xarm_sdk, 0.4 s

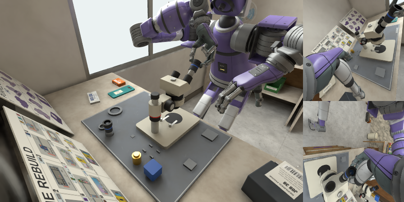R 353 22 272, 71 1 -70, -41 81 -41, 29, tips 15 25 124, 24 69 125, 6 68 125, -10 43 56. L 446 241 215, 0 0 -100, -77 64 0, 96, tips 15 16 121, 21 -110 122, 4 -110 123, -13 -111 119. Base. Camera 932 361 514, -58 -60 -55, -72 69 -1
right.set_servo_cartesian([353.4, 21.8, 272.3, -149.6, 35.8, -134.2])
right.set_gripper_position(257)
right.move_thumb(15.4, 24.6, 124.1)
right.move_index(24.4, 69.4, 125.2)
right.move_middle(6.2, 67.9, 124.7)
right.move_ring(-10.0, 42.8, 55.9)
left.set_servo_cartesian([446.0, 240.7, 215.0, -180.0, -0.1, -130.0])
left.set_gripper_position(850)
left.move_thumb(15.0, 16.0, 121.0)
left.move_index(20.7, -110.2, 122.0)
left.move_middle(4.3, -110.1, 123.1)
left.move_ring(-12.5, -111.1, 119.5)
base.move(0.0, 0.0, 0.0)

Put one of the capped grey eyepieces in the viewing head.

right.set_servo_cartesian([361.2, 23.5, 266.1, -149.5, 35.9, -134.6])
right.set_gripper_position(129)
right.move_thumb(18.3, 53.3, 114.2)
right.move_index(22.1, 53.6, 120.4)
right.move_middle(5.7, 54.9, 119.8)
right.move_ring(-9.9, 42.1, 56.3)
left.set_gripper_position(849)
left.move_thumb(15.0, 16.1, 121.0)
left.move_ring(-12.5, -111.4, 119.4)
base.move(-0.1, 0.0, 0.0)
